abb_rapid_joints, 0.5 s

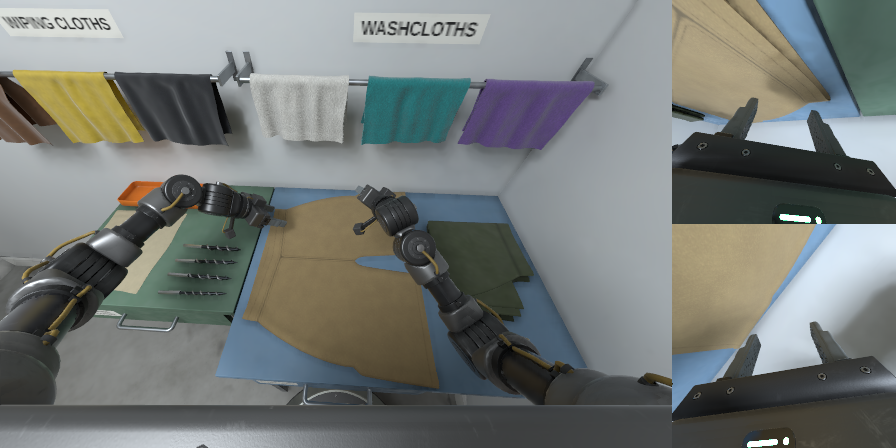R joints 25 8 -32 103 6 -66 62, 659 -99 934, 83 17 -53, 21 79 58, 70. L joints 50 35 -49 80 -57 -15 55, 649 195 860, 41 -53 -74, 79 61 0, 70. Torso joints 761. Base. Head 0 50. Camera 127 0 1451, 64 0 -77, 0 -100 0
T_ROB_R: MoveAbsJ [25.2,8.1,-32.5,103.2,6.3,-66.2,62.5], vmax, fine, tool0;
T_ROB_R: g_MoveTo 70.0;
T_ROB_L: MoveAbsJ [49.7,35.2,-49.4,80.3,-57.0,-14.8,55.2], vmax, fine, tool0;
T_ROB_L: g_MoveTo 70.0;
Set_torso [760.5];
Set_base [0.0,0.0,0.0];
Set_head [0.0,50.5];

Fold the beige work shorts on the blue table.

T_ROB_R: MoveAbsJ [44.6,20.5,-41.9,77.2,-32.9,-40.4,62.4], vmax, fine, tool0;
T_ROB_L: MoveAbsJ [49.7,35.3,-49.3,80.4,-57.1,-14.8,55.4], vmax, fine, tool0;
Set_torso [759.4];
